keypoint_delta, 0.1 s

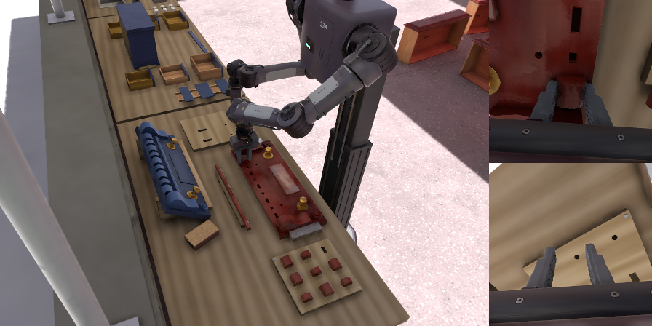R -25 1033 1476, 0 100 0, -7 0 -100, 37. L 9 1099 1210, 0 100 1, -93 0 -37, 33. Base. Camera 1137, 1 68 73, 100 -1 0

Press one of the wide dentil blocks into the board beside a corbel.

R500500500 L499498500491500497512500505 B500500500
